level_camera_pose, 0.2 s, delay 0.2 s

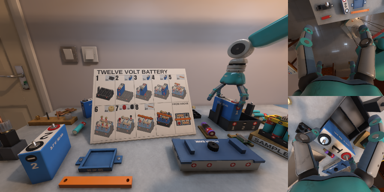R 388 150 422, 0 100 0, 3 0 -100, 102, tips 0 -55 123, 87 0 113, 0 61 123, -87 0 114. L -361 -230 93, 0 100 0, 80 0 60, 126, tips 0 73 123, 73 0 123, 0 -73 123, -73 0 123. Base. Head -37 17. Camera 276, 0 30 96, 100 0 0
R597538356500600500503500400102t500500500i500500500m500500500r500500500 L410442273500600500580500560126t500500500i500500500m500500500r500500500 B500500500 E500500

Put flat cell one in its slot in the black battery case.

R597540355500600500503500400087t500549484i503500498m500435478r496500498
